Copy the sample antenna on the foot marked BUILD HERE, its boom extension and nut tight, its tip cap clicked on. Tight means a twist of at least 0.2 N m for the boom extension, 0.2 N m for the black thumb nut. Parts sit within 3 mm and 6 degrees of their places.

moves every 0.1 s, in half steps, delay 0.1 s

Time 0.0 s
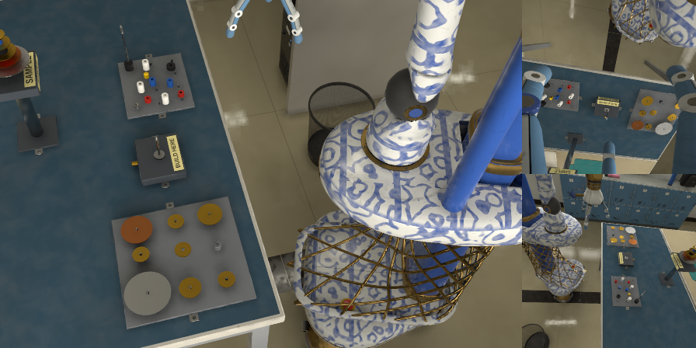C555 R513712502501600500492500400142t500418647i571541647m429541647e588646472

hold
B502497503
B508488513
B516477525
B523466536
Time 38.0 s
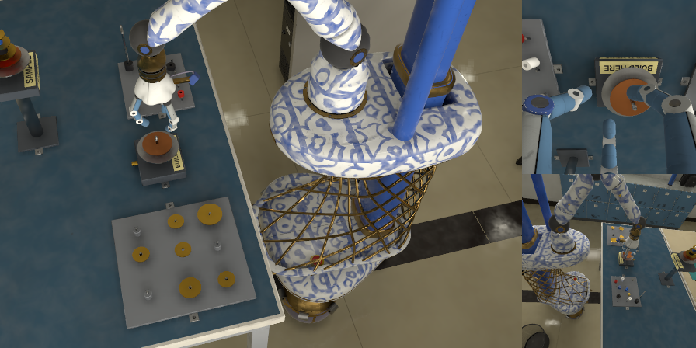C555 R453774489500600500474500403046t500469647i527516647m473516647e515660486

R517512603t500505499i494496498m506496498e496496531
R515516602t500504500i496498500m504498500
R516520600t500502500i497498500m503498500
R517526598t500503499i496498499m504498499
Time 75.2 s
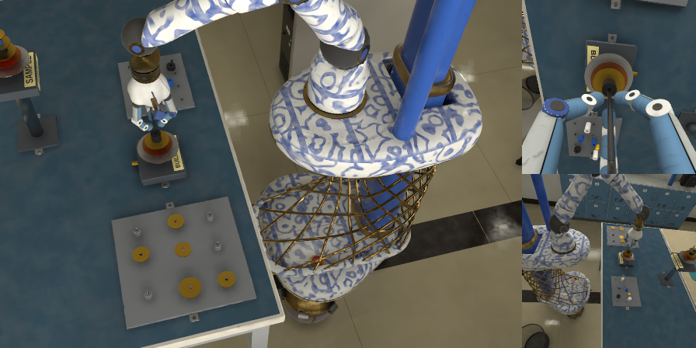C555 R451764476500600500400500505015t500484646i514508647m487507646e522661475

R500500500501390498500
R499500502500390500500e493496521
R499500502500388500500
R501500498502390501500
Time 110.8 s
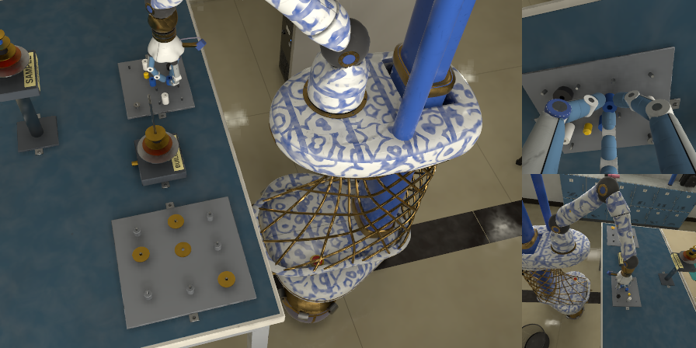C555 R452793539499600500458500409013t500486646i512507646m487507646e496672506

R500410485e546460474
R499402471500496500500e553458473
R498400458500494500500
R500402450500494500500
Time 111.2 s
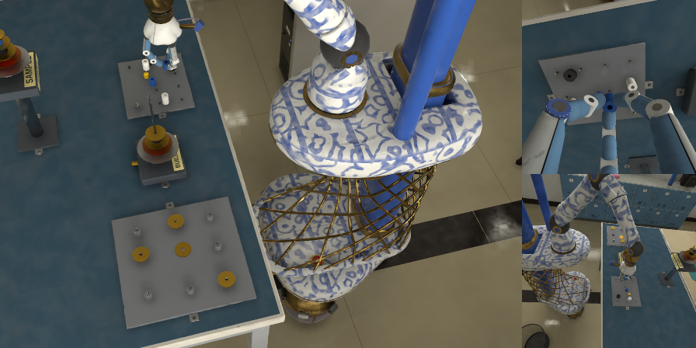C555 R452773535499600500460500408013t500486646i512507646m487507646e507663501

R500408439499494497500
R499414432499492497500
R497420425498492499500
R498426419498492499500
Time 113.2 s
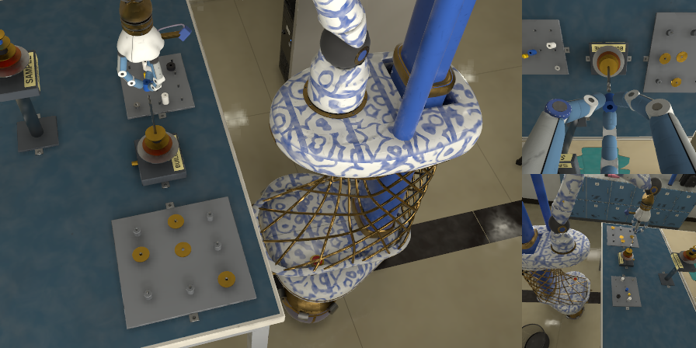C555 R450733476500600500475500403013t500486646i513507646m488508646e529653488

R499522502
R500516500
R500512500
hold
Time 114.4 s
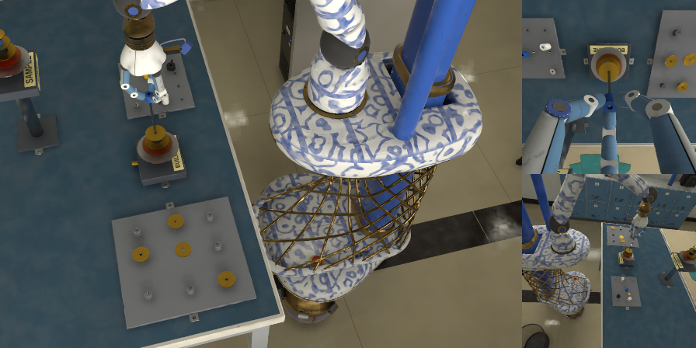C555 R450743477500600500475500403013t500487646i513507646m487508646e527654487

R500564500
R501564498
R500558500
R500550500e484514482
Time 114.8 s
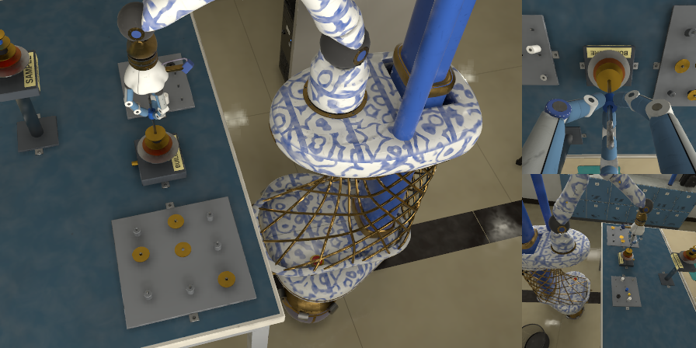C555 R451757477500600500475500403013t500487646i513507646m487508646e523657484

R500536500
R500522500t500504498i494496497m505497498
Rt500501499i498499499m502499499
Rt500499500i501500500m499500500
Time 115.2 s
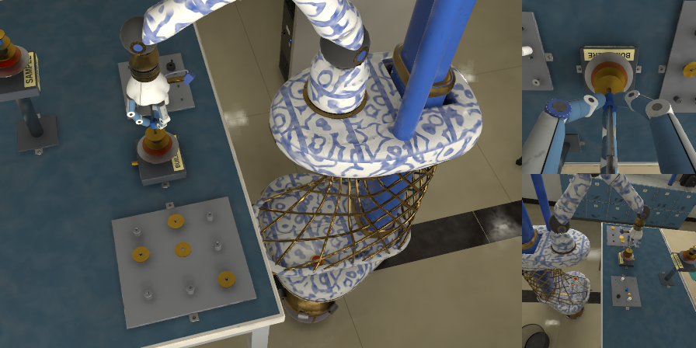C555 R451764477500600500475500403013t500486646i513507646m487508646e520659482

Rt500499500i501501500m499501500
Rt500498500i501501500m498501500
Rt500498500i502501500m498501500
Rt500494500i505503500m495503500
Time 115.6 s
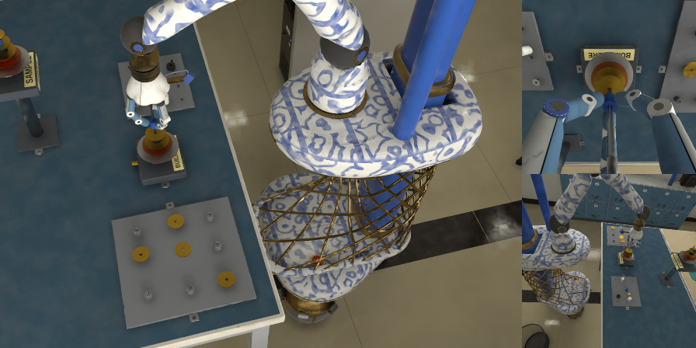C555 R450764477500600500475500403017t500484646i514508647m485508646e520659482

Rt500489500i510506500m490506500
R500496500t500487500i511507500m489506500
R500482500t500490500
R500464500
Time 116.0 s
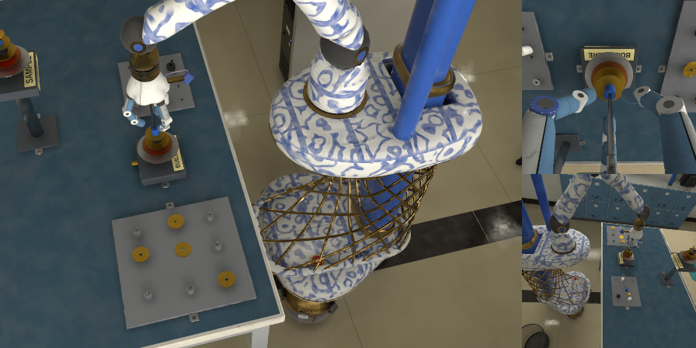C555 R450763477500600500475500403040t500472646i524514646m476514646e520659482

R502436501i502501500
R502414501
R501406498
R502410494
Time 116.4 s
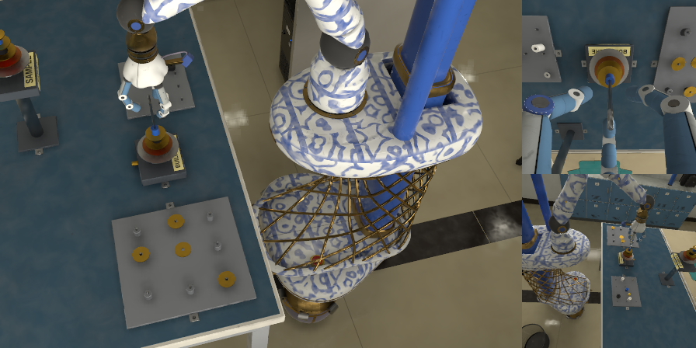C555 R451748477499600500475499403047t500469646i527516647m473515646e525655485

R507434479
R510462461
R515502439
R520534422
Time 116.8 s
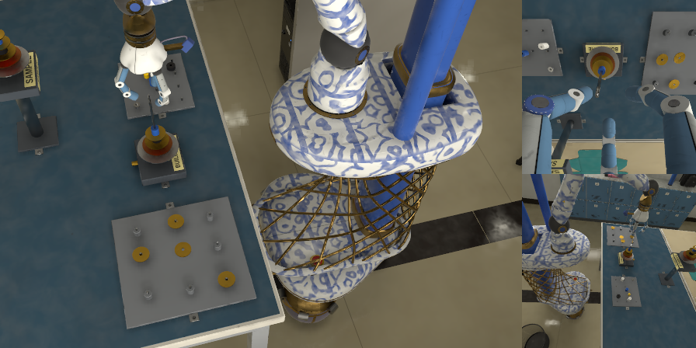C555 R452736471499600500475500403047t500468646i527516647m473515646e530653487

R523556416
R524566419e495518455
R521574424
R519578430
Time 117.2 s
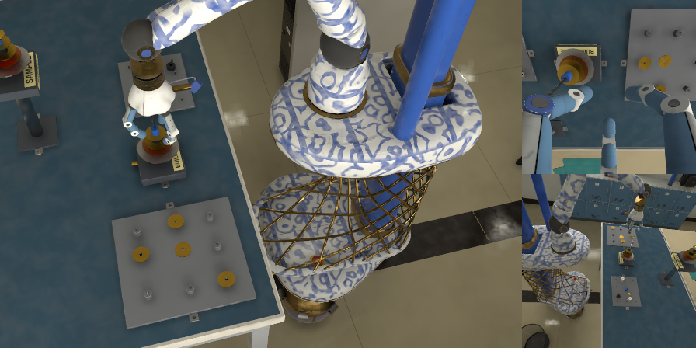C555 R457748453500600500475500403047t500468646i527516647m473515646e529656479

R518584434
R518586438
R516590442
R515592450
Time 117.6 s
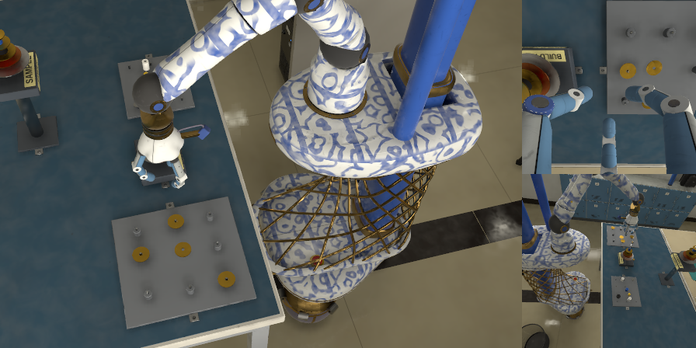C555 R461767439500600500475500403047t500468646i527516647m473515646e525662469

R511592459
R509588469e479544456
R505568483
R503546493
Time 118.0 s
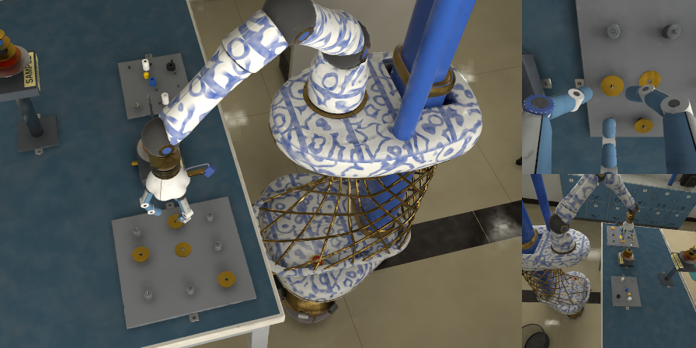C555 R463787430500600500475500403047t500468646i527516647m473515646e521672459

R501522498
hold
R500498500500500500500
hold
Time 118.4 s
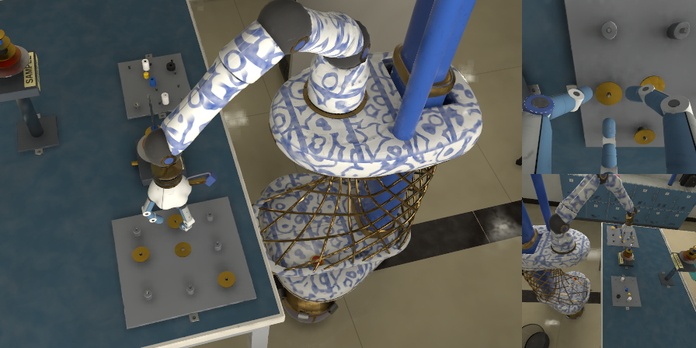C555 R463791430500600500475500403047t500468646i527516647m473515646e519675456

R499500502
R502512501
R504524502
R504526502
R502520501
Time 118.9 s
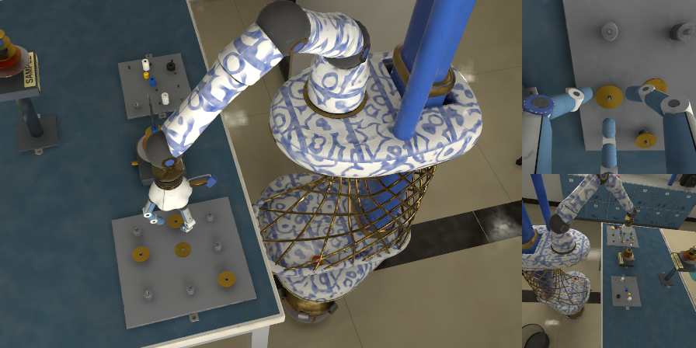C555 R464794430500600500475500403047t500468646i527516647m473515646e518676456

R500510500
R500504500
hold
Rt500502500i498499500m501500500
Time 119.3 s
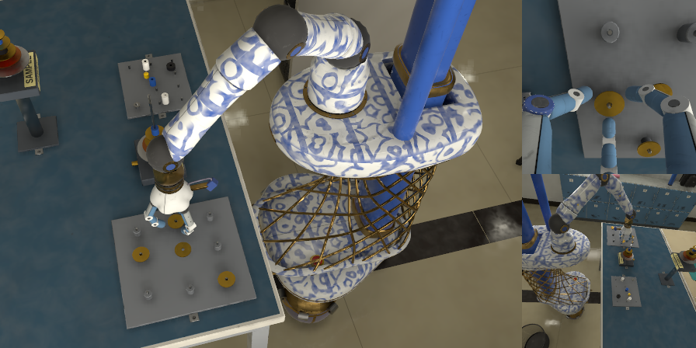C555 R464796430500600500475500403047t500468646i527516647m473515646e517677455

Rt500504500i496498500m504498500
Rt500504500
Rt500504500i496497500
Rt500504500i496497500m503498500
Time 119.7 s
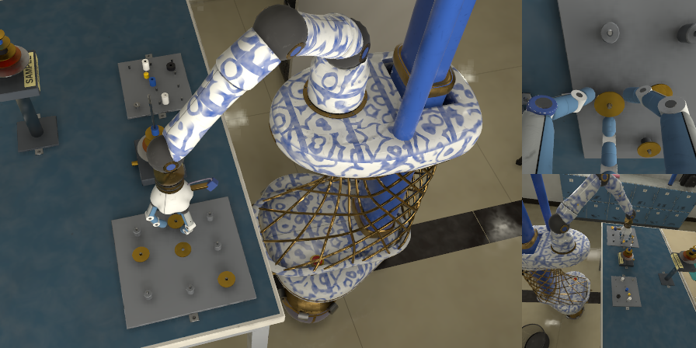C555 R464797430500600500475500403040t500472646i524514647m475514646e517677455

Rt500504500i496497500m503498500
Rt500499500i499500500m504498500
Rt500502499i496498498m503498499
Rt500503499i495498498
hold
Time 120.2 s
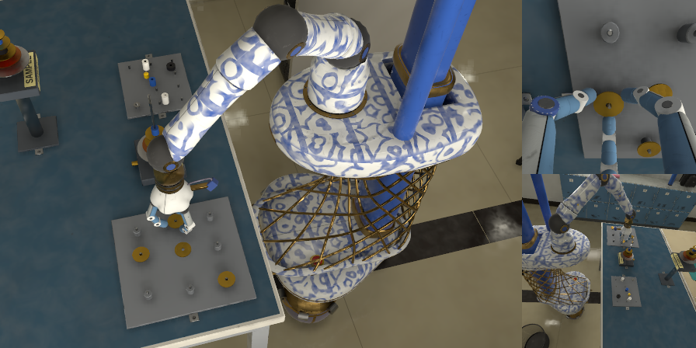C555 R464796430500600500475500403035t500474646i522513647m478513647e517677455

Ri496498499
hold
Rm503498499
R500498500
R500488500
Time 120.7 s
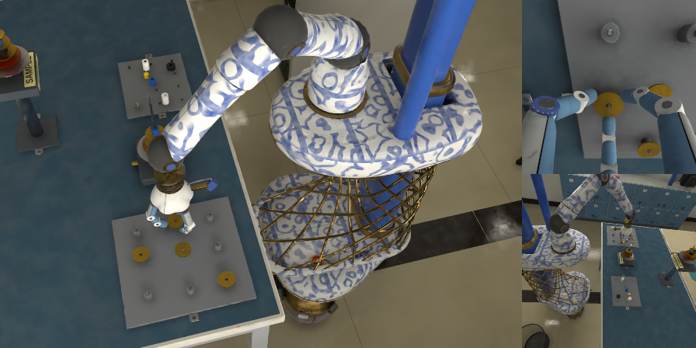C555 R464796430500600500475500403035t500475646i521513647m477513646e517677455

R500476500
R499462502
R499448502
R499428508
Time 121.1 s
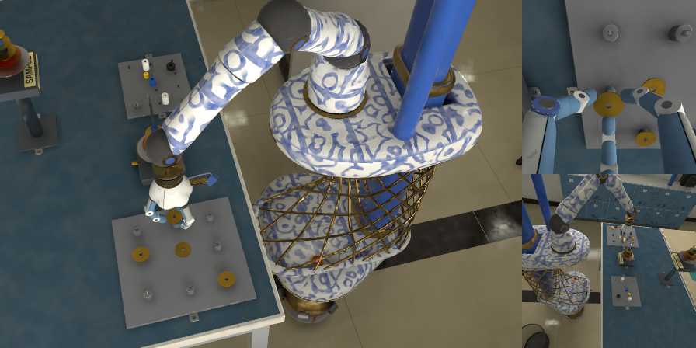C555 R464792430500600500475500403035t500475646i521513647m477513646e519675457

R497410516
R493402525i497497498
R490400533e527462538
R487406540
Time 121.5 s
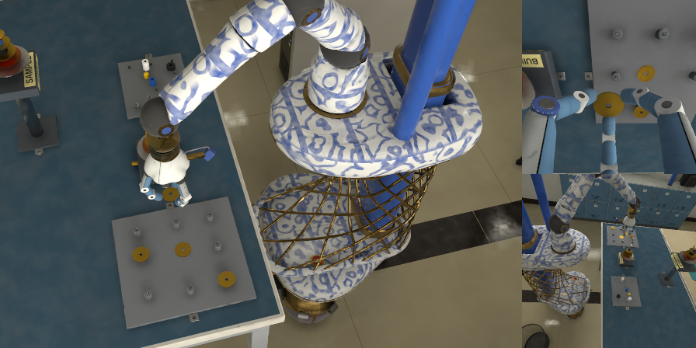C555 R463771434500600500475500403035t500475646i521512646m477513646e524666464

R486410548
R483414556
R482416562
R481422566
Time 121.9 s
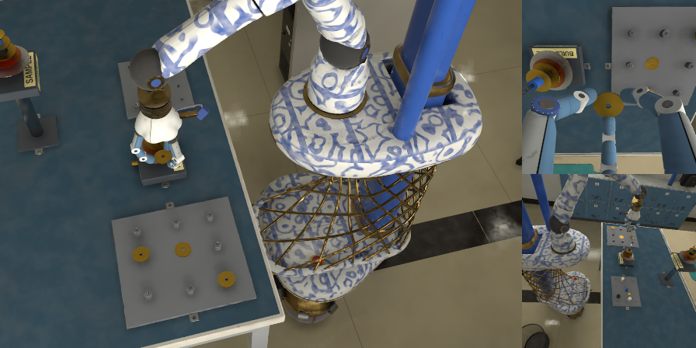C555 R459751445500600500475499403035t500474646i522512646m477513646e529658474

R478426571
R477434575
R477440579
R477452579
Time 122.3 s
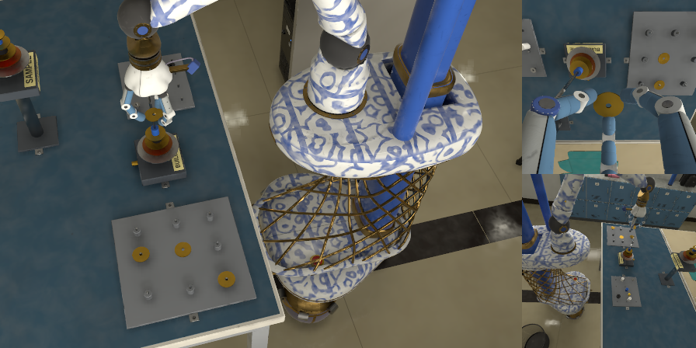C555 R455736461500600500475500403035t500474646i522512646m477513646e531654483

R479464576
R482484558
R490500535
R496506516i497499499m504498498
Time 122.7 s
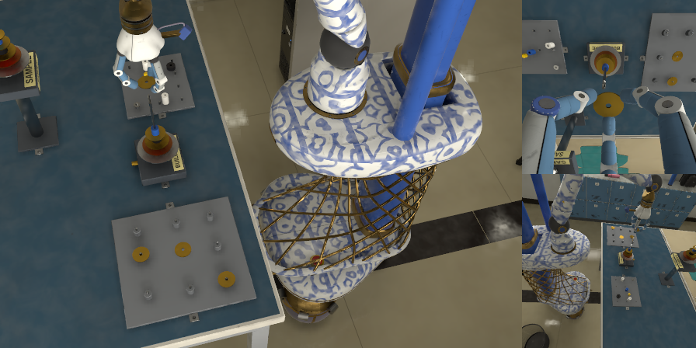C555 R451729475500600500475500403035t500474646i521512646m477513646e530653488

hold
hold
hold
R500516500
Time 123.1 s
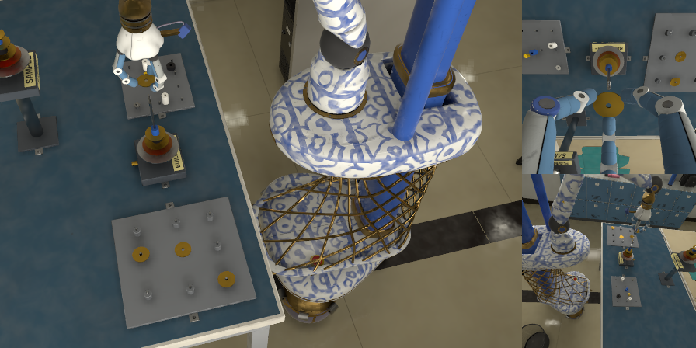C555 R450730476500600500475500403035t500474646i522512646m478513646e529653489

R500532500e497504488
R500538500
R500538500
R501530503
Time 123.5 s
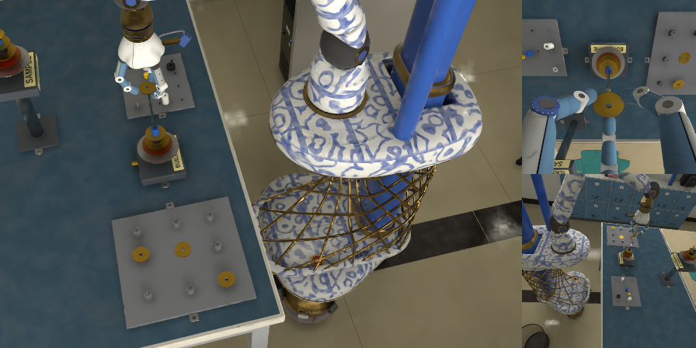C555 R450737476500600500475500403035t500474646i522512646m478513646e529654487

R500520500
R501514498
R500512500
hold
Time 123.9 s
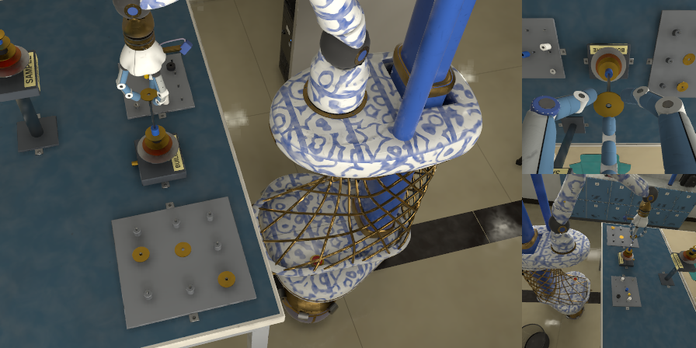C555 R450741476500600500475500403035t500474646i522512646m478513646e528654486

hold
hold
R500516500
R500538500
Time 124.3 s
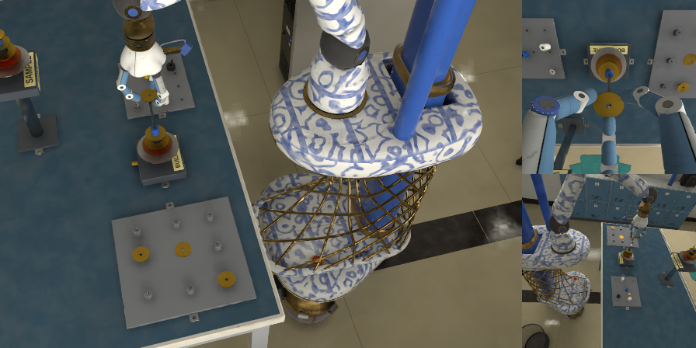C555 R450742476500600500475500403035t500474646i522512646m478513646e527654486

R500556500
R500564500
R499566502
R498560499
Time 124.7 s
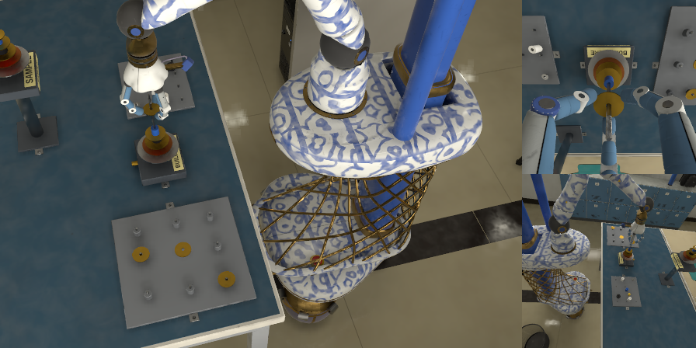C555 R451753476500600500475500403035t500474646i522512646m478513646e524656484

R500546500
R502528501i498499500m502499500
Rt500501500i499499500m501500500
Rt500499500i501500500m499500500
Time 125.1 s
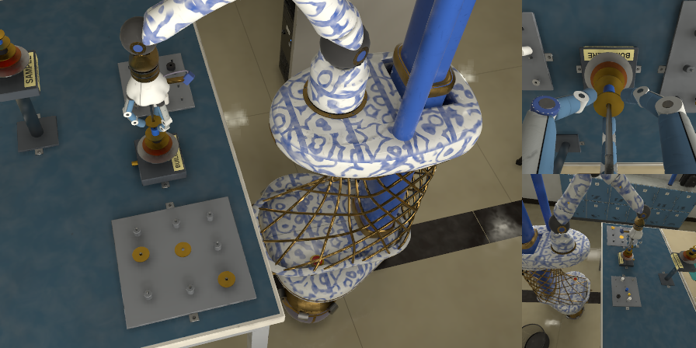C555 R451764476500600500475500403035t500475646i522512647m477513646e520659482

Rt500498500i501501500m499500500
Rt500498500i502501500m498501500
Rt500497500i502501500m498501500
Rt500497500i503502500m498501500
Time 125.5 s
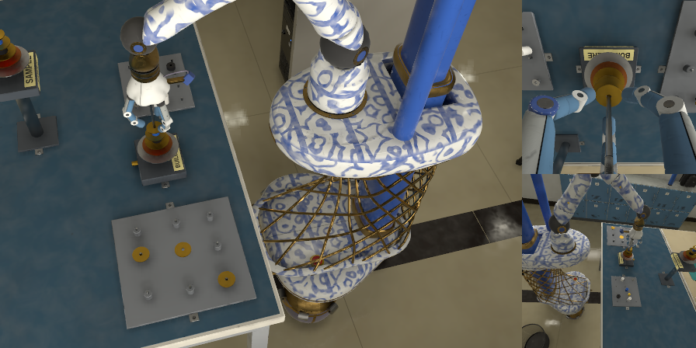C555 R451764476500600500475500403039t500472647i524513647m476514646e520659482

hold
R500496500m499501500
R500482500
R500464500t500503500i497499500m502499500
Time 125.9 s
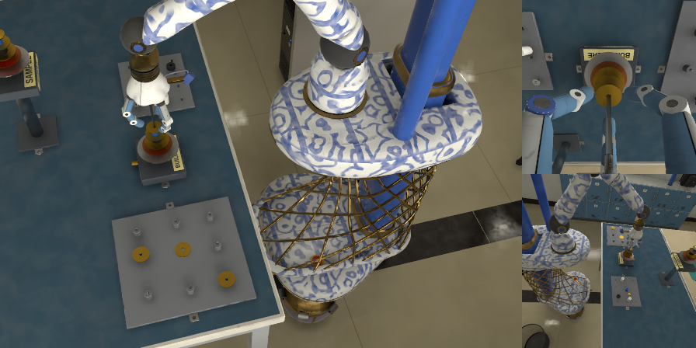C555 R451763476500600500475500403044t500470647i526515647m474515646e520659482

R500438500t500505500i495498500m504498500
R500418500t500505500i495497500
R501412503t500505500i495497500m504498500e528484512
R500420504t500504500m504498500
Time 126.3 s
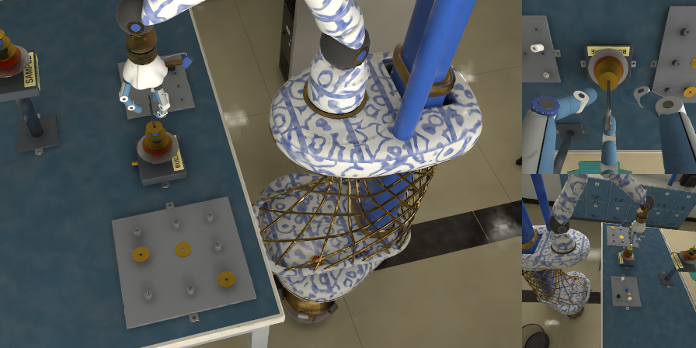C555 R450748476500600500475500403035t500475647i522513647m477513646e525656485

R499444517t500502499i498499499m502499499
R500472535t500504499i495497498m504497499
R499504558500504500500t500501500i499499500m501500500
R498530575500508500500t500503499i496498499m503498499
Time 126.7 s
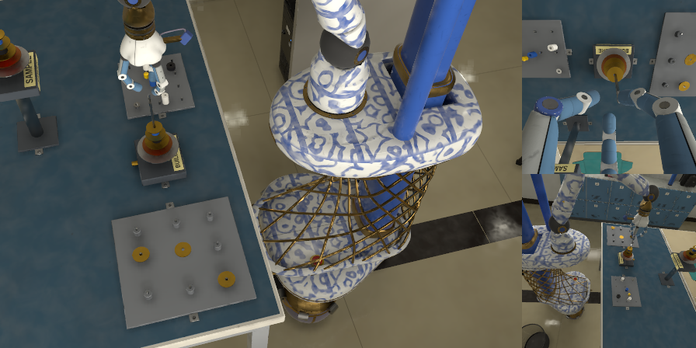C555 R450738482500600500474500403026t500479646i517510646m481511646e529653488

R497548584500510500500
R499560584500512500500t500499501i502501501m500500501
R499566580502514501500
R498570575502514501500t500498501
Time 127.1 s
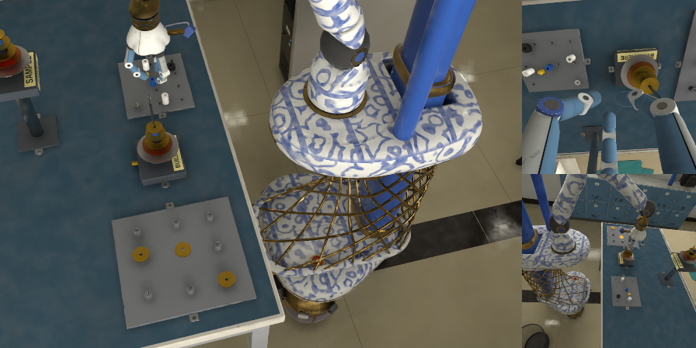C555 R450750500500600499466499406024t500480646i517510646m482510646e525654492

R500574572502514501500
R500578567502514501500e452526501
R499582563500514500500
R498586556500512500500
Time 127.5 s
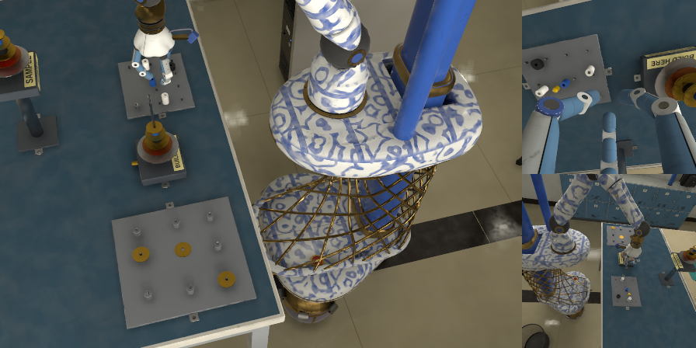C555 R450766515500600500457500410027t500478647i519511647m482511647e516658493

R499584543502510501500
R500578530502506501500
R499560517
R501538509
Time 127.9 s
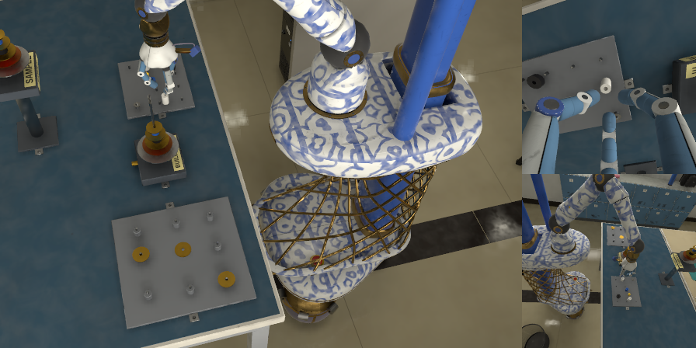C555 R450784524501600500451500413027t500478647i519511647m482511647e504666495

R501518503
hold
hold
hold
hold
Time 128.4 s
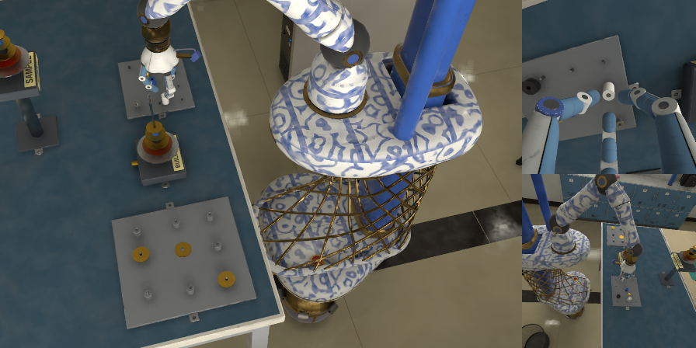C555 R450788524500600500451500413027t500478647i519511647m482511647e501668496

R500510500
R500520500500502500500
R500526500
R502526501
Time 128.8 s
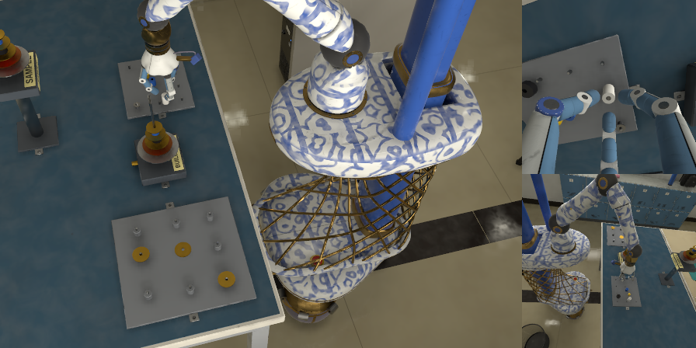C555 R450791524500600500450500413027t500478647i519511647m482511647e500669497

R502520501
R500512500
R500506500
hold
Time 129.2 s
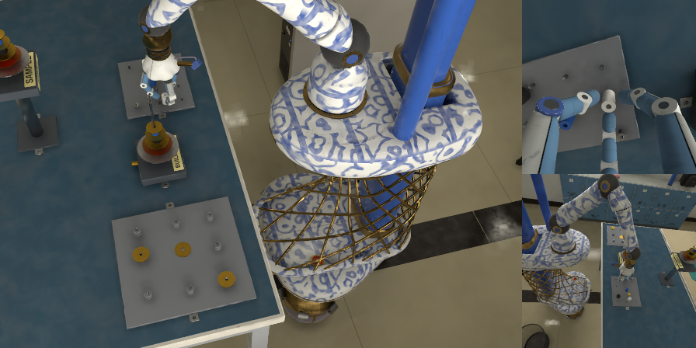C555 R450795524500600500450500413027t500478647i519511647m482511647e498671497

hold
R500500500t500503500i497498500m503498500
Rt500505500i495497500m505497500e499502493
Rt500505500
Rt500505500i495497500m505497500
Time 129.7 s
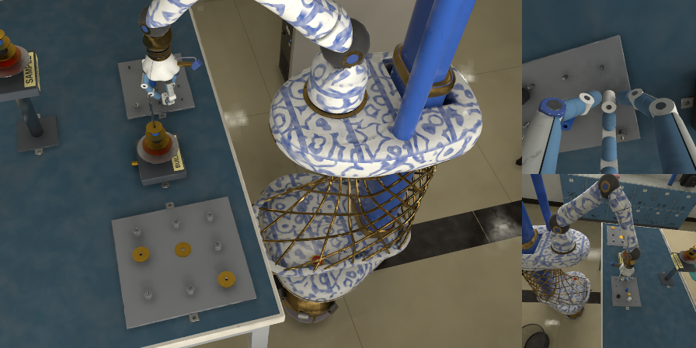C555 R450795524500600500450500413020t500482647i516509647m485509647e498672497

Rt500505500i495497500m505497500
Rt500503500i495497500m503498500
Rt500503498i496498497m504498497
Rt500506497i492496495m508495495
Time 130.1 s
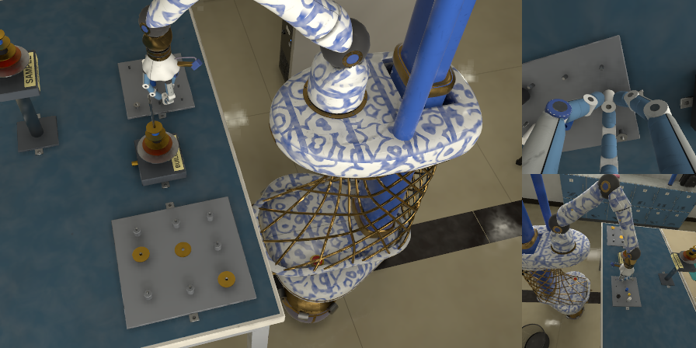C555 R450795524500600500450500413014t500485647i513507648m487508648e497672496

R500498500
R500482500t500504498i494497497m506496497
R500462500
R502436496500498500500
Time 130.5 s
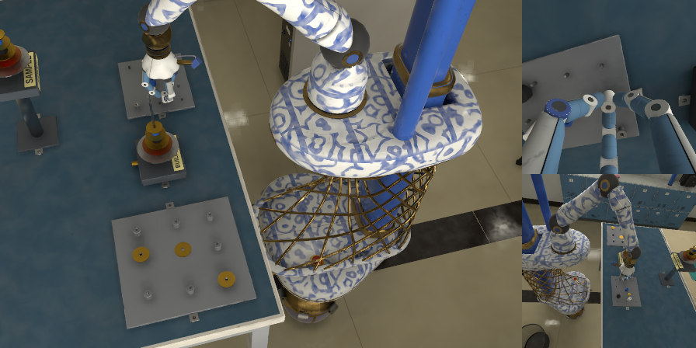C555 R450792524500600500450500413013t500485647i512507647m487507647e498671496

R500416489500496500500i495497497
R500402480500494500500
R501396472500492500500t500506497i493496496m508496496
R501396461500488500500e559464488
